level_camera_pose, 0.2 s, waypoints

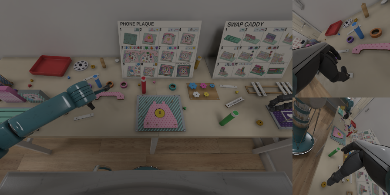R 490 399 195, 0 100 0, -94 0 34, 96, tips 15 -12 123, 21 106 124, 4 106 125. L -275 540 311, -1 100 -1, 77 0 -64, 16, tips 17 -25 107, 17 -69 108, 6 -44 74. Base. Head 0 57. Camera 1388, 0 84 54, 100 0 0
R623600299500600500406500534096t500500500i500500500m500500500 L431635328499600499577500436016t500500500i500500500m500500500 B500500500 E500500

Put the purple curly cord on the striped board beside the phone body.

L418636329499600499585500447016
